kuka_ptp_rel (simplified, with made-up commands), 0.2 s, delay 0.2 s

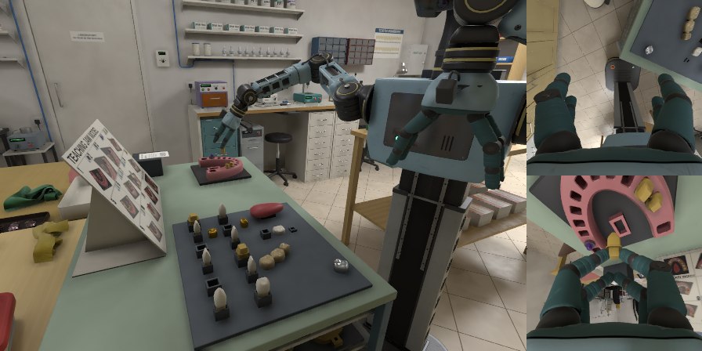R joints 57 134 -80 107 -87 41 118, 252 -698 134, 36 -38 -85, 74 67 1, 9, tips 18 -13 131, 19 13 131, -19 6 128, -19 -7 128. L joints 98 34 -66 106 -74 115 -13, 398 105 280, 0 0 -100, 0 -100 0, 112, tips 19 66 131, 19 -66 131, -19 -66 131, -19 66 131. Torso joints 710. Base. Camera 868 197 418, -64 -67 -37, -72 69 0

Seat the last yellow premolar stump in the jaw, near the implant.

R: PTP_REL {A1 1.00, A2 -0.60, A3 -1.75, A4 -2.47, A5 1.54, A6 -0.62, A7 -3.18}
R: GRIP(0.0)
L: PTP_REL {A1 -0.02, A2 0.06, A3 0.02, A4 0.04, A5 0.01, A6 0.00, A7 -0.02}
